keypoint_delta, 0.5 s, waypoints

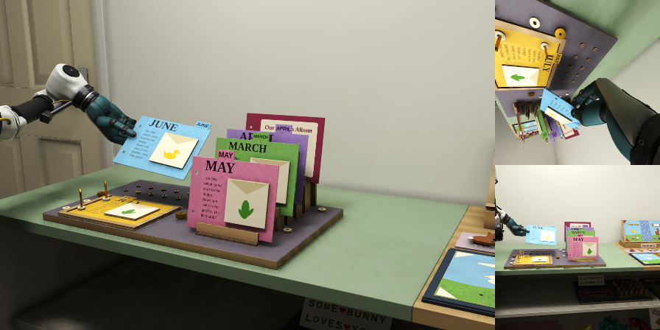R -280 225 1297, 81 18 -56, 21 80 56, 0, tips 14 41 124, 23 52 125, 2 51 124, -10 43 56, -22 41 51. Base. Camera 400, 0 23 97, 100 1 0

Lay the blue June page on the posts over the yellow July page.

R427569460500491500487498482t503526488i497487494m503489494r500500500l500500500 B500500500
